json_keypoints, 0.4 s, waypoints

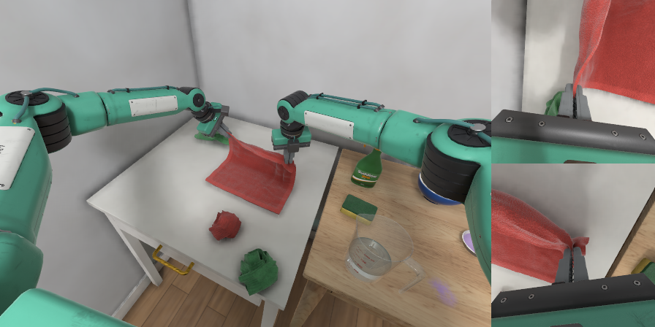R 737 59 876, 13 -2 -99, 37 -93 7, 3. L 800 299 888, 43 -37 -82, -83 20 -52, 3. Base. Head 17 42. Camera 137 26 1387, 71 22 -67, 29 -96 0
{"right": {"points": [721.8, 62.0, 995.2, 732.7, 69.8, 875.4, 741.2, 48.2, 877.0]}, "left": {"points": [748.8, 343.8, 987.1, 790.5, 301.3, 882.3, 809.4, 296.7, 894.2]}, "base": [0.0, 0.0, 0.000], "head": [0.295, 0.732]}

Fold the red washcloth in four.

{"right": {"points": [696.4, 68.3, 985.5, 703.6, 76.9, 865.4, 713.8, 55.6, 866.8]}, "left": {"points": [719.3, 353.3, 969.1, 761.7, 310.3, 864.9, 778.8, 306.0, 875.7]}, "head": [0.293, 0.730]}
